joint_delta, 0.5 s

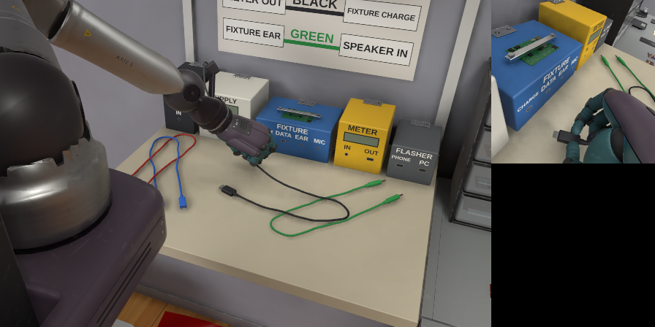R joints -44 80 -53 101 68 9 55, 579 -87 25, 37 3 -93, 11 -99 2, 2, tips 16 34 106, 18 58 109, 6 45 63, -10 43 56, -22 42 51. Torso joints 813. Base. Camera -256 -306 579, 80 23 -55, 28 -96 1

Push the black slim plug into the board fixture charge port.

R442659330386423754808498t502514492i503485491m500500500r500500500l500500500 T498 B500500500
